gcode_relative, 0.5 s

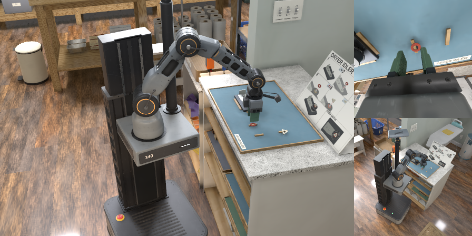R 229 439 59, 0 1 -100, 93 -36 0, 35. Base. Camera 1506 -466 1076, -77 32 -55, 41 91 -4

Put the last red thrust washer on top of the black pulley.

G91 G1 X3.8 Y-1.9 Z-8.2 A-0.1 B-0.1 C-0.7 S35.3
